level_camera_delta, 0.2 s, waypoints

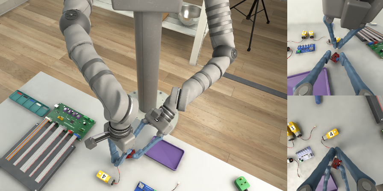R -100 690 248, -13 96 -23, -70 7 71, 0. L -47 692 285, -67 43 -60, -63 8 77, 31. Camera 724, -1 79 61, 100 1 0

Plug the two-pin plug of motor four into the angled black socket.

R501494499497520495500 L507493496494502498469
